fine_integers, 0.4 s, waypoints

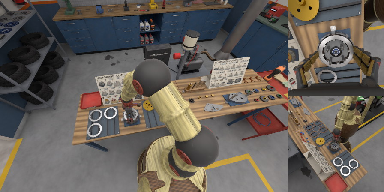R 442 218 73, 0 0 -100, -99 11 0, 120. Base. Camera 47 181 925, 55 -11 -83, -20 -98 0
44193,21783,7253,-20895,23430,-6,12016,0,0,0

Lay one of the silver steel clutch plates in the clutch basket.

44225,21793,7323,-20882,23421,-14,13200,1,3,1
